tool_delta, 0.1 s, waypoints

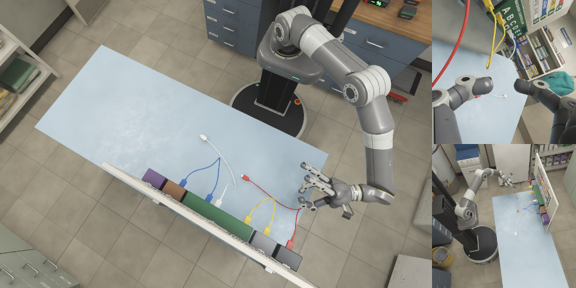R 255 945 99, -100 9 -3, -9 -84 54, 29, tips 0 -28 158, 30 124 157, 0 25 160, -30 125 157. Base. Camera 1162, -6 95 31, 100 6 0

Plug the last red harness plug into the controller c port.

R479499505499492508499t500500500i500500500m500500500r500501500 B500500500
